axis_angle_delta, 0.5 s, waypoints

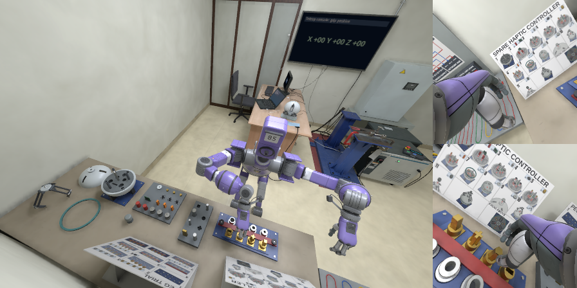R 561 -36 112, 3 0 -100, 99 11 3, 30, tips 15 25 125, 24 70 125, 6 69 125, -10 40 65. L 530 354 243, 0 0 -100, -100 0 0, 50, tips 15 -14 124, 24 -80 125, 6 -79 125, -10 -40 66. Base. Camera 961 -102 1000, -75 -21 -63, -31 95 6

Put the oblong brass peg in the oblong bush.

right position: 5.5 -17.0 1.2; rotation: 0.01 0.23 -0.97 4.0; gripper: 2.6; thumb: 0.0 0.2 0.0; index: 0.0 -0.3 0.0; middle: 0.0 -0.2 0.0; ring: 0.0 0.0 0.1
left position: 0.0 0.0 0.0; gripper: 5.0; thumb: 0.0 0.0 0.0; middle: 0.0 -0.1 0.0; ring: 0.0 0.0 0.0
base: 0.0 0.0 0.0
